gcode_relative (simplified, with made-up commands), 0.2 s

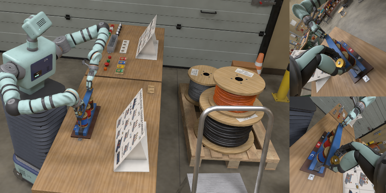R 534 -147 996, 0 0 -100, -16 99 0, 31, tips 13 17 105, 20 61 105, 5 61 105. L 421 96 995, -1 1 -100, -40 92 1, 30, tips 14 -18 105, 20 -61 105, 5 -61 105. Base. Camera 1469 -1170 2085, -37 73 -58, 87 49 6

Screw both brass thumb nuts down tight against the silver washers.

T1 G91 G1 X-0.1 Y0.7 Z-0.6 A0.2 B0.1 C20.3 S33.4
T1 M100 (middle) 0.0 1.2 0.0
T2 G91 G1 X-0.4 Y0.2 Z-0.1 A0.3 B-0.1 C20.4 S31.5
T2 M100 (thumb) -0.1 1.2 0.0
